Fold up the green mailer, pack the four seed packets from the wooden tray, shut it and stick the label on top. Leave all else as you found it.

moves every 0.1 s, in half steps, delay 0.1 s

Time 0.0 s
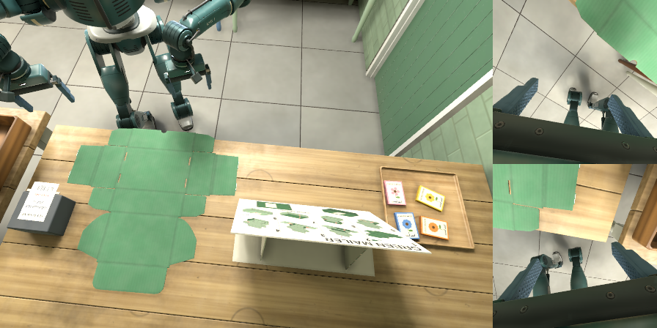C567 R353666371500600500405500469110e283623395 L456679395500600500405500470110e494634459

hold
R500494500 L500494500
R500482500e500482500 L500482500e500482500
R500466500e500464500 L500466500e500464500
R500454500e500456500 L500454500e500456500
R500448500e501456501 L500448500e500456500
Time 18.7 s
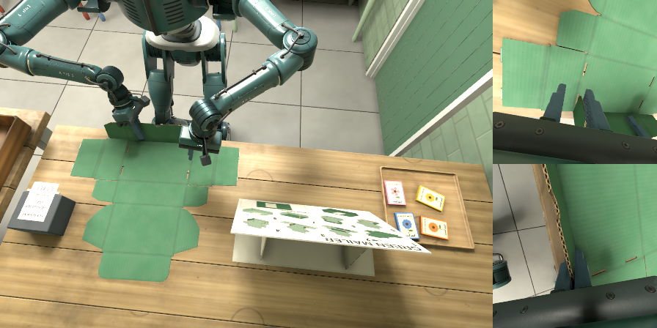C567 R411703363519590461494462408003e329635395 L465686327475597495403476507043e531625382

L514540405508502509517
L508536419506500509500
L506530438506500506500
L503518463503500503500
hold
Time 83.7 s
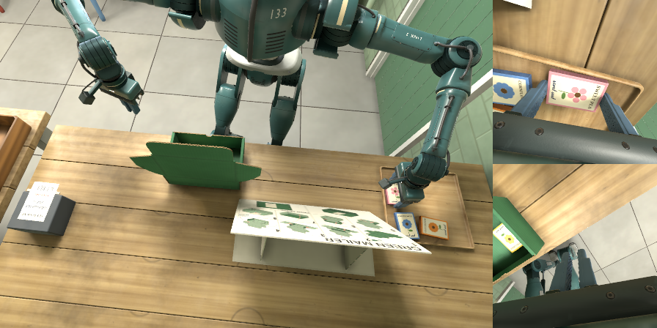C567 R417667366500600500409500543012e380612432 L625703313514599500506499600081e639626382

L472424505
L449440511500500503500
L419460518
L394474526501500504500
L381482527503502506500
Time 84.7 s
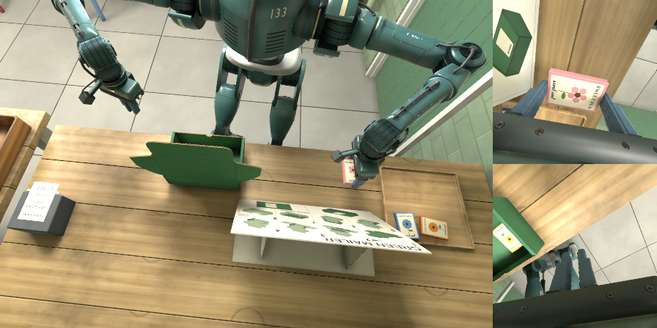C567 R417667366500600500409500543012e380612431 L576682324508600499507500600081e632622367

L377486528501500507500e441480426
L377486528501500507500e433474426
L375486527500502506500
L377488523500502506500
L375490519
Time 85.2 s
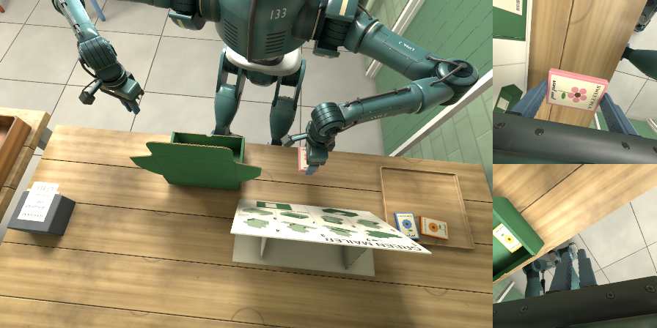C567 R417667366500600500409500543012e380613431 L542679333503600500508500600081e611617347

L374492517501500504500
L375496513e385490448
L375498507e382486459
L374500506
L375502504
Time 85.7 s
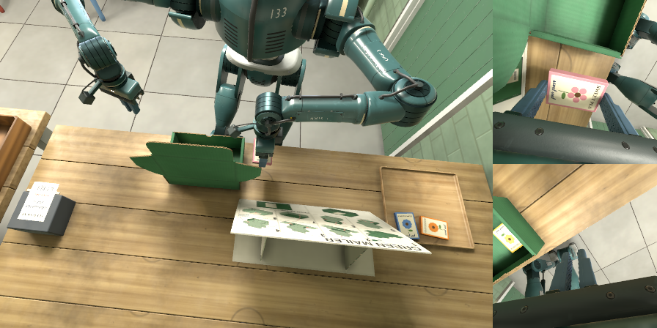C567 R417667366500600500409500543012e380613431 L507677337501600501508499600081e578614334

L388510503
L404520502
L432540499
L459560498497502503500e458526502
L483578497
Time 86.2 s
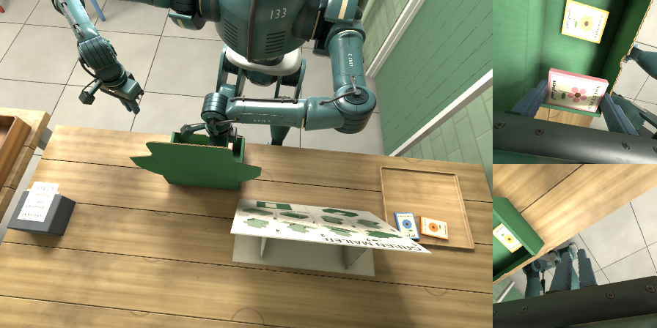C567 R417667366500600500409500543012e380613431 L482684339501600501508499600081e555620333

L497580497
L501570499
L501554499
L500540500
L500530500500500500513
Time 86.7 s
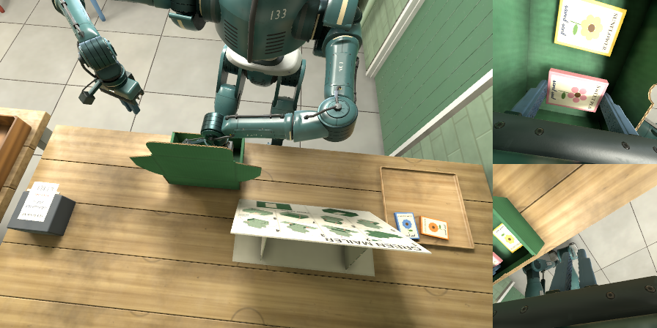C567 R417667366500600500409500543012e380613432 L481702339500600500509500600081e553629333

L501516499
L501506499
hold
hold
hold
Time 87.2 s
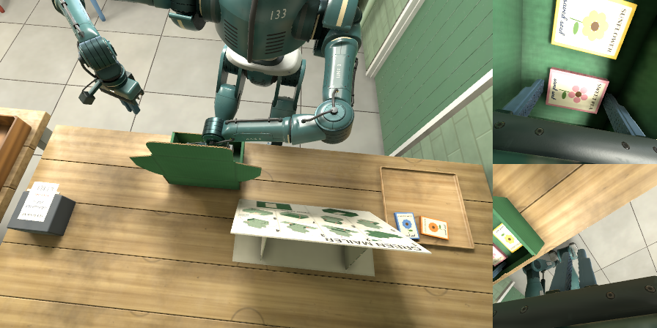C567 R417667366500600500409500543012e380613432 L480705339500600500509500600094e553631333

L500452500e501468499
Re501490499 L501404499500498500500e509442497
L504390499500494500500e513438499
L513404502501488499496
L534426498500468500500
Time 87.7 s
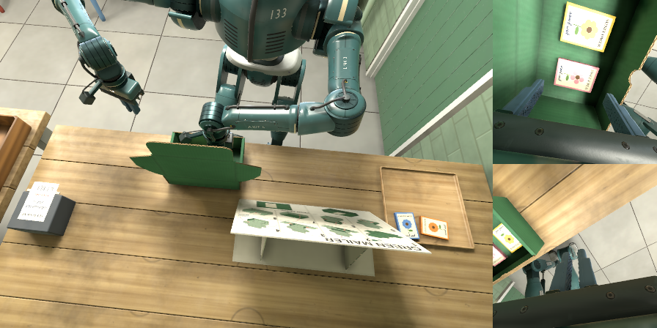C567 R417667366500600500410500543012e380612432 L482684338500600500504500600090e556618333

L561458496500446500496
L583482497500426500500
L593496498501414499496e592484505
L596500495501410499500
L599500495500410500496
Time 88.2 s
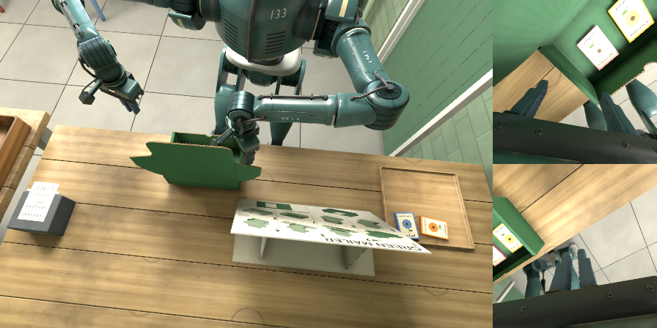C567 R417667366500600500409500543012e380612432 L504678337500600500438500579082e579613334

L599502495500414500500
L599502493501418499496
L602502487501430499500e593500541
L603502480501442499496e593498549
L608502470501458499500
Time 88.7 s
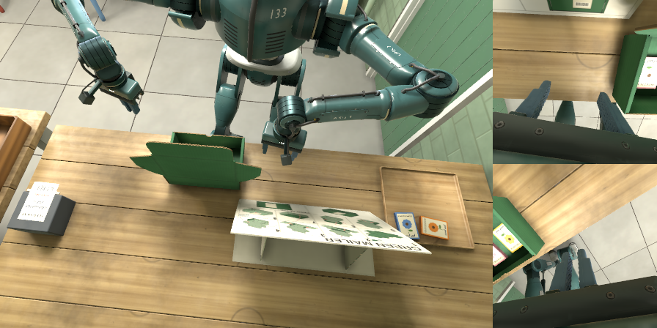C567 R417667366500600500409500543012e380612432 L535678333499600500401499514070e606614344

L609502463501472499500
L612504457499484499500
L614504453499494499500
L615504449501498499500
L615506449500498500500
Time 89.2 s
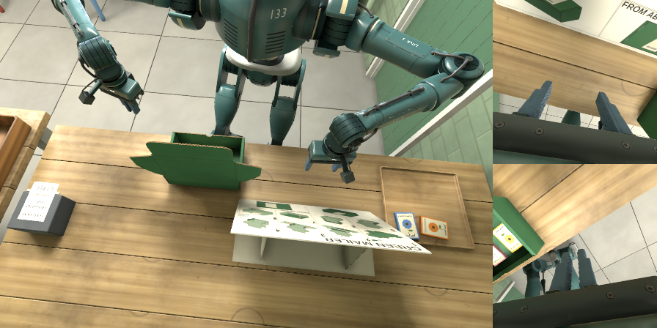C567 R417667366500600500409500543012e380612432 L563679321499600500400499503070e627619361

L615506449499498499500
L615504449499498499500e524502538
L615504449
L615504449499498499500
L614504450
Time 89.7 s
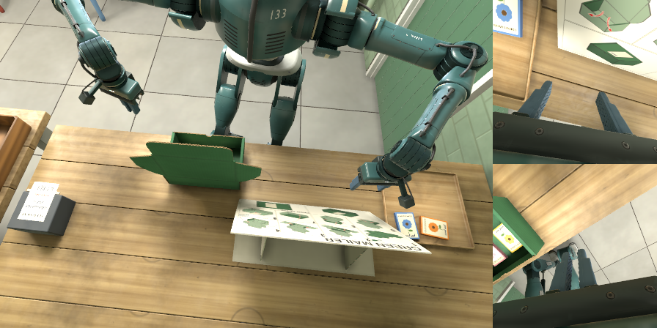C567 R417667366500600500409500543012e380612432 L595681307499600500400499501070e634621371

L614504447500498497500
L614504447500496497500
L608504450
L582502461
L553500474
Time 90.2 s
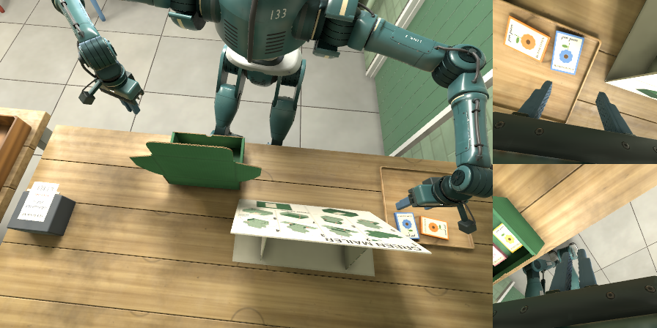C567 R417667366500600500409500543012e380612432 L624682294500600501400500499070e632622368

L523500486
hold
hold
L499500499
hold
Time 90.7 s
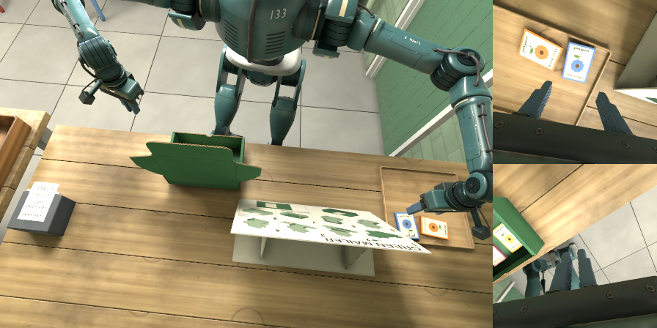C567 R417667366500600500409500543012e380612432 L627682292500600500400500499070e631622367

hold
L500538497e496500496
L500576497500502500500
L501578499
L501564499
L500546500499502501500
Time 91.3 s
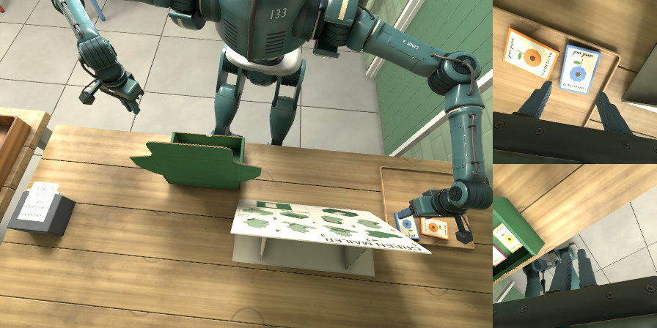C567 R417667366500600500409500543012e380612432 L627699291500600500400500500070e630625364

L500534500
L500530500
L500526500
L500516500
hold
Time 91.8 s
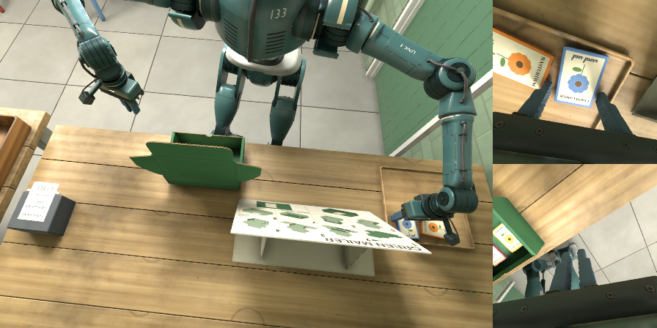C567 R417667366500600500409500543012e380612432 L627705291500600500400500501070e629627363

hold
L500500500500500500496
hold
L500500500500500500496
hold
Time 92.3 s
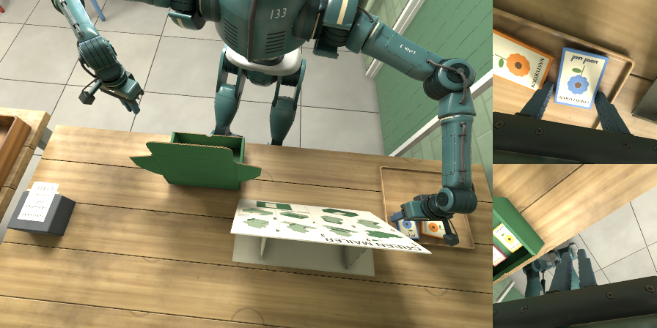C567 R417667366500600500409500543012e380612432 L627705291500600500400500501062e629627363

L500500500500500500496
hold
L501500501500500500496
hold
L500500500500500500496
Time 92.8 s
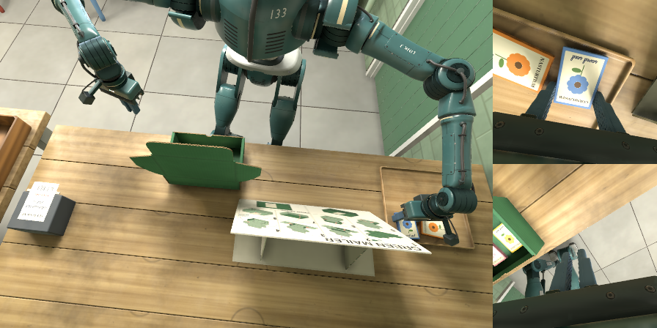C567 R417667366500600500409500543012e380612432 L628705291500600500400500501057e629627363

L499500499500500500505
hold
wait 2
L500462500
L496424501
L477420511
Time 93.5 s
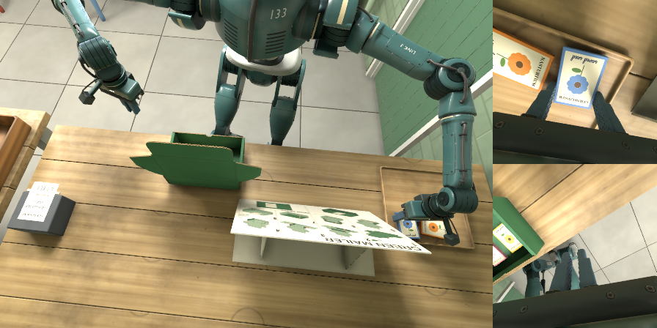C567 R417667366500600500409500543012e380612432 L627699291500600500400500501057e630625365

L456440521
L426462530e511488520
L402478543503502500500e510488518
L389484550
L386488550501502501500
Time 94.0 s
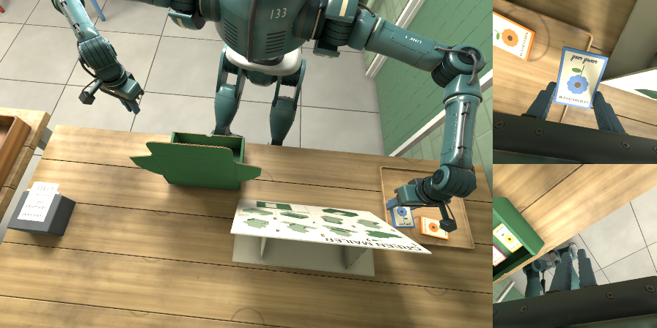C567 R417667366500600500409500543012e380612431 L609687300501600500400501502057e634622370

L382488551
L384488553501502501500
L385488551
L384488550501504501500e478486466
L384488550e468480456
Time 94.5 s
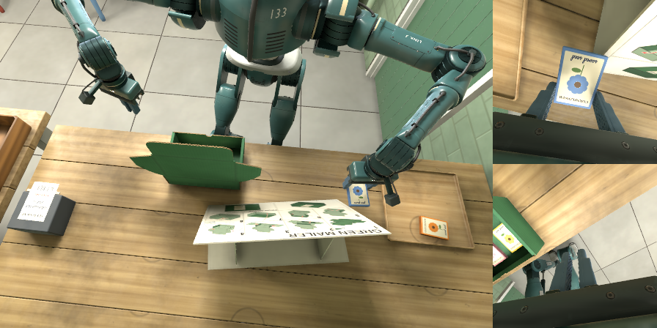C567 R417667366500600500409500543012e380611431 L574683316501600500400501504057e630621365

L384488550e462482450
L386488550e451484444
L386488550501502501500e441482440
L384488547e426478436
L382490543499502501500
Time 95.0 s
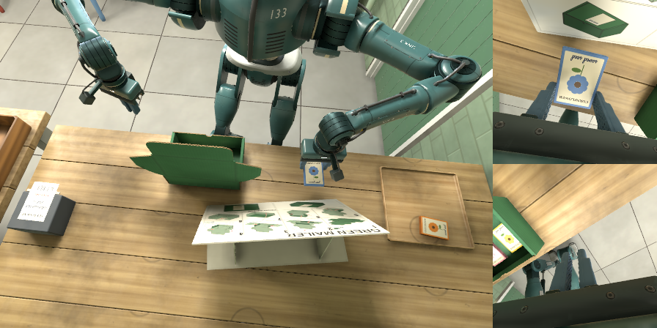C567 R417667366500600500409500543012e380612431 L542679330501600500400501505057e614615349

L381492536499502501500
L381494530
L378498524501502501500
L377498520e379492462
L375498516e374488475
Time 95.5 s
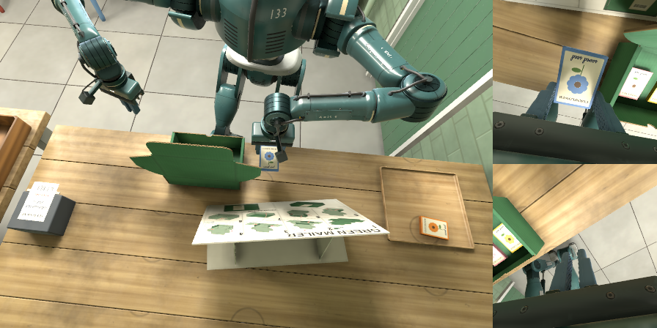C567 R417667366500600500409500543012e380611431 L512678338501600501400500507057e583612335

L375500513499502501500
L374502511
L374500511
L377502511
L387508510499502501500e392510524
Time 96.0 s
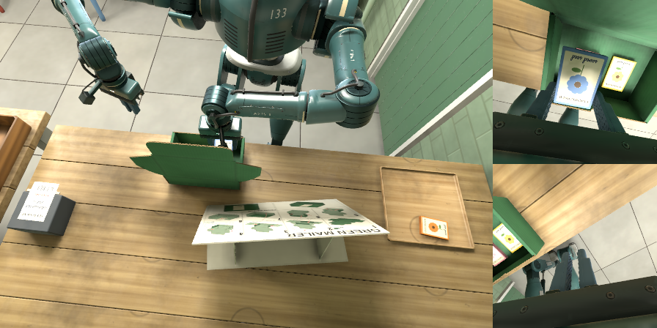C567 R417667366500600500409500543012e380612431 L478678343501600501400501508057e548614335

L407524508e411516526
L433540504e435524522
L463562500
L486576497
L499572496
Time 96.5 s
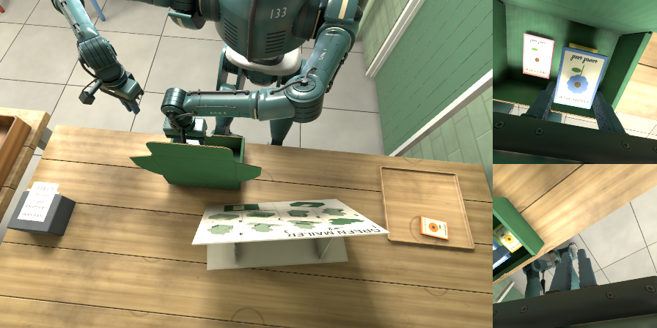C567 R417667366500600500409500543012e380612431 L458692346500600501400500508057e532622340

L501558496
L501544499
L503532500500500500513
L500516500
hold
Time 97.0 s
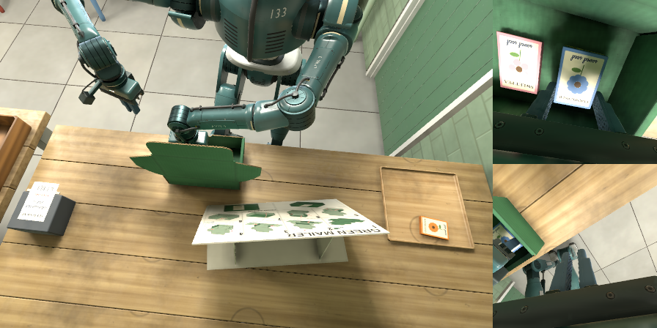C567 R417667366500600500409500543012e380612432 L459702345500600501400500508063e531629341

hold
hold
hold
L501450499
L501404499e511444494
L513396499500498500500e518436493
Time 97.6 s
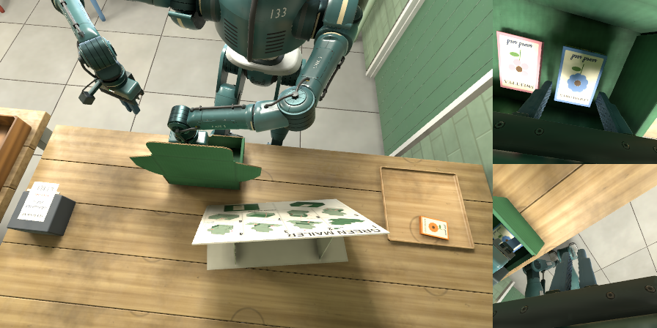C567 R417667366500600500409500543012e380611432 L459695345500600500400500508070e532623340

L528412497500496500500e534448489
L562440492500490500500e564460479
L598468488500484500500e594472473
L620490486501480499500e615484474
L630500484501478499500e626488483
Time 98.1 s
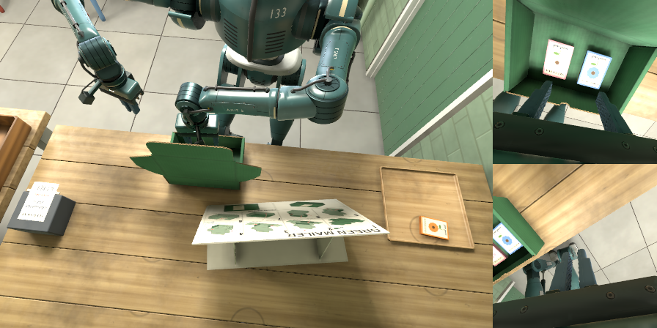C567 R417667366500600500409500543012e380612432 L479678342499600500400499497070e553612334

L634502486501476499500e632490494
L636502487501476499500e633492507
L636502484501476499500
L635502480501476499500
L632504477500476497500
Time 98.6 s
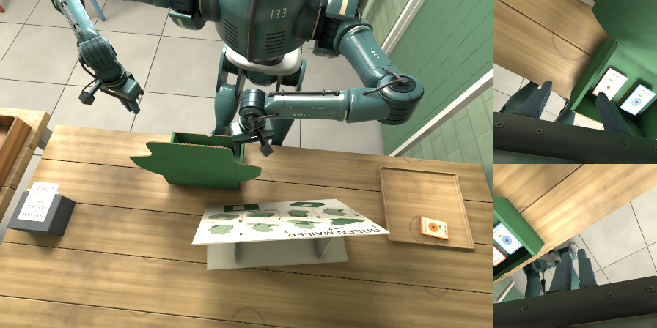C567 R417667366500600500409500543012e380612432 L512678338499600500403499477070e591611337

L629504472500474497500
L626504466500474497500e607510560
L623506460499472496500e594508565
L621506455497472494500
L619506450497470494500
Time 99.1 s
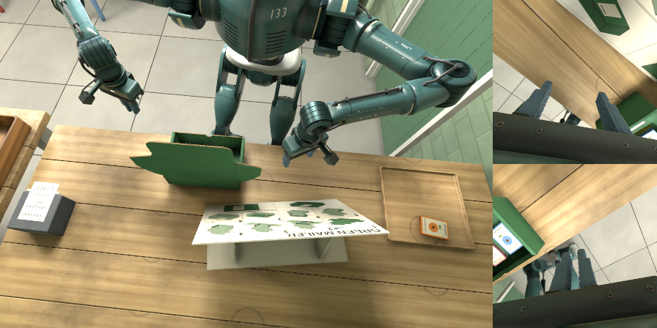C567 R417667366500600500409500543012e380612432 L547678328501600499412500453070e619615353

L618504449497470494500
L618504449497470494500
L618504449499470496500
L618506449496470496500
L616506450496470496500e519506531
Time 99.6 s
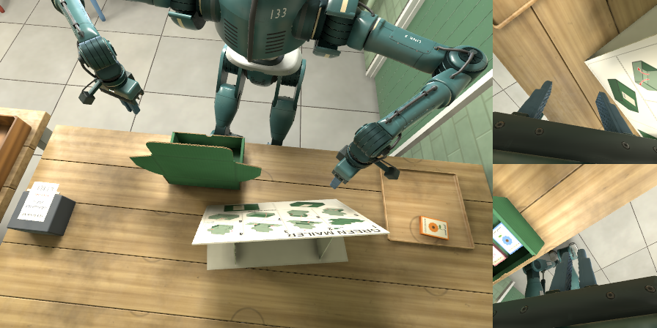C567 R417667366500600500409500543012e380612432 L579679314505600497429502430070e632620368

L618504449497468494500e514502523
L615504449496470496500e507502513
L615506449496470496500
L616504447496470496500
L616502447497470494500
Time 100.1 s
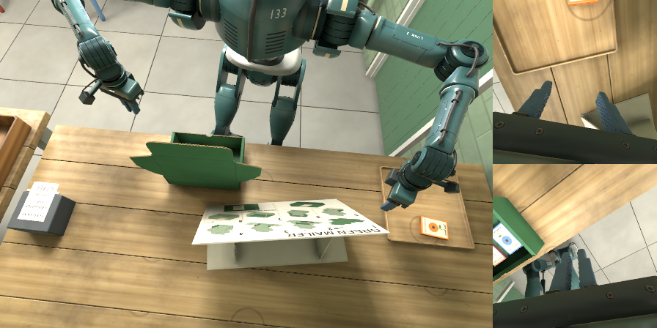C567 R417667366500600500409500543012e380612432 L615681298509600497455501411070e634621371

L616502447497470494500
L609502452496472496500
L580502464496480496500
L547502476496488496500
L519500487
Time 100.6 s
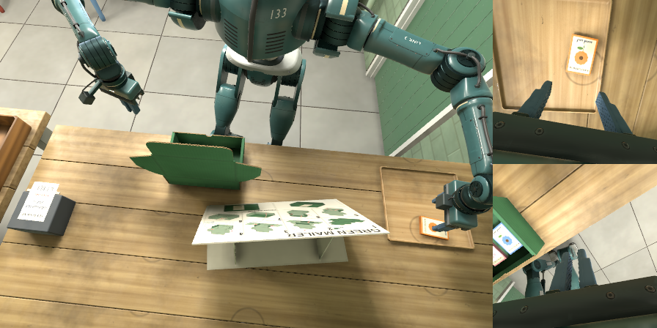C567 R417667366500600500409500543012e380612432 L638681288513599497475500403070e629621364

hold
L500500497
L500500497500500500500
hold
hold
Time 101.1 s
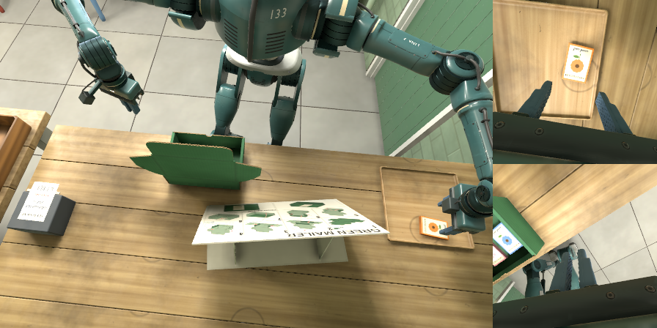C567 R417667366500600500409500543012e380612432 L640682286513599497476500403070e629621363

L503538500e497504497
L508574500e493512487
L510578499500498500500
L507564499
L504544499
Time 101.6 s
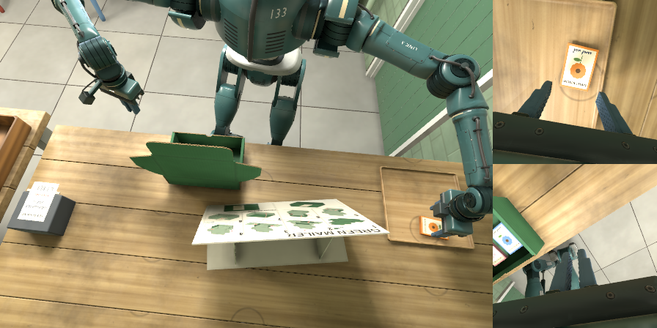C567 R417667366500600500409500543012e380612432 L641696286513599497477500403070e627625360

L504532499
L504530499
L501526499
L503516500
hold
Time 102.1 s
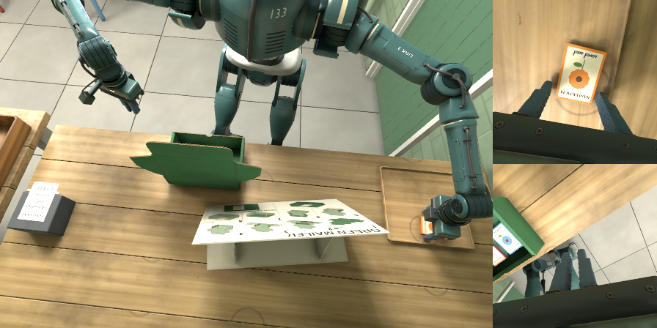C567 R417667366500600500409500543012e380612432 L642704286513599497477500403070e625628359

hold
L500498500500500500496
hold
L500500500500500500496
hold
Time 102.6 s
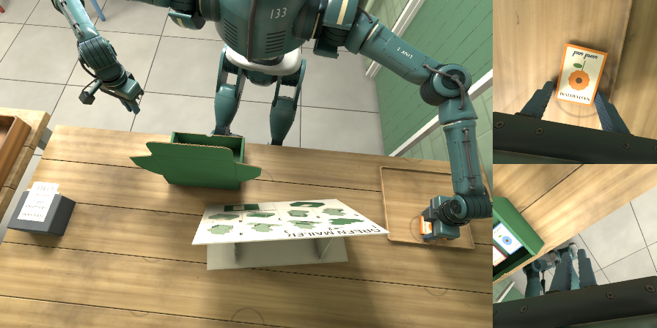C567 R417667366500600500409500543012e380612432 L642705286513599497477500403063e625628359

L500500500500500500496
hold
L500500500500500500496
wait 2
L500500500500500500496
L500500500500500500496
L500500500500500500505
hold
L500494500
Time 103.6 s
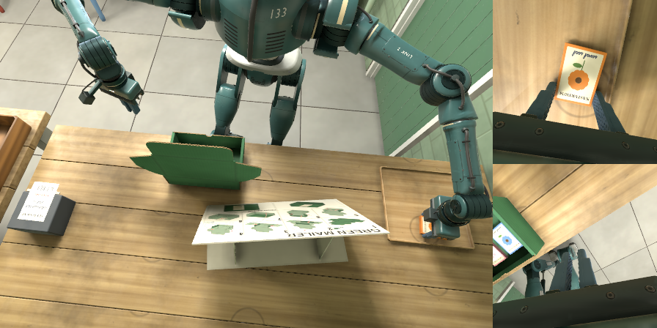C567 R417667366500600500409500543012e380612432 L642704286513599497477500403057e625628359

L496462501
L490430504
L477426517501506501500
L457438534503514503500
L432458553503522506500
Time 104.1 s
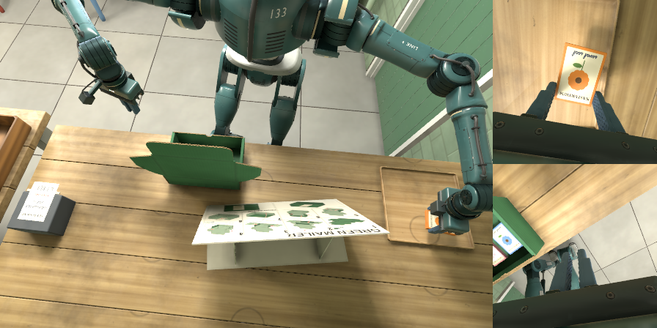C567 R417667366500600500409500543012e380612432 L637689290512599496472500404057e631623366

L412476570506528509500
L400482578507532510500
L396484580507532510500
L392486578506532509500
L390488571506534509500
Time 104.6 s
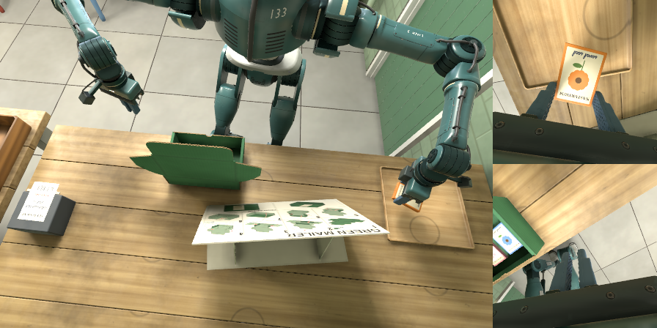C567 R417667366500600500409500543012e380612432 L608683313504600498442501418057e639624381

L386488564506534509500
L385488557504532507500
Re501500499 L381488550504532504500e486486466
L377488543503532503500e475480446
L374488534501532501500e461472429
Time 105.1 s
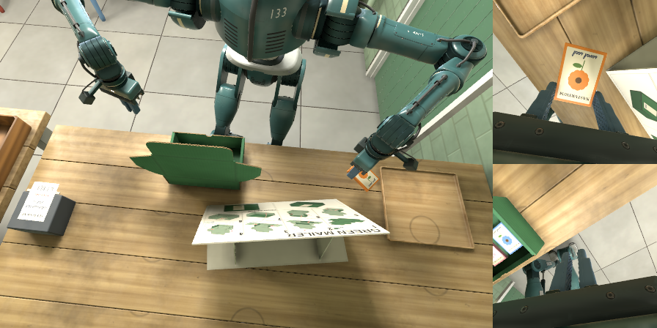C567 R417667366500600500409500543012e380612431 L579680326501600499422500437057e636622375

L372492530503530503500
L371490528501530501500
L370490527501530501500
L371492526501530501500
L371492523501530501500e398472418
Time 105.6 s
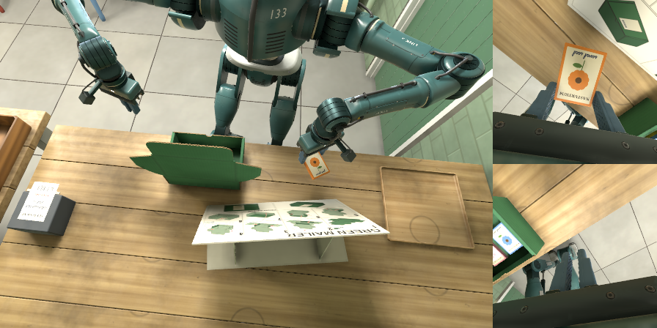C567 R417667366500600500409500543012e380612431 L544677334501600500407501463057e616614351

L371494520500530503500e390474428
L371496520500528503500e380482438
L373498519501526501500e377488449
L373500516501526501500
L373500513499526501500
